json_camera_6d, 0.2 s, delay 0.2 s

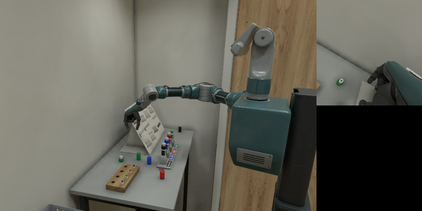R -141 117 1193, 0 97 26, -93 -9 35, 25, tips 15 19 124, 15 74 125, 7 44 74, -10 40 66, -22 39 60. Base. Camera 617, 1 -97 -26
{"arm": {"position": [-0.141, 0.117, 1.193], "rotation": [-0.358, 0.242, -0.902, -0.934, -0.088, 0.347], "gripper": 0.025, "thumb": [0.015, 0.019, 0.124], "index": [0.015, 0.074, 0.125], "middle": [0.007, 0.044, 0.074], "ring": [-0.010, 0.040, 0.066], "little": [-0.022, 0.039, 0.060]}, "base": [0.000, 0.000, 0.000]}

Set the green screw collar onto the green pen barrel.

{"arm": {"position": [-0.200, 0.193, 1.189], "rotation": [-0.253, 0.251, -0.934, -0.968, -0.067, 0.244], "gripper": 0.025, "thumb": [0.015, 0.019, 0.124], "index": [0.015, 0.074, 0.125], "middle": [0.007, 0.044, 0.074], "ring": [-0.010, 0.040, 0.065], "little": [-0.021, 0.039, 0.059]}, "base": [0.000, 0.000, 0.000]}
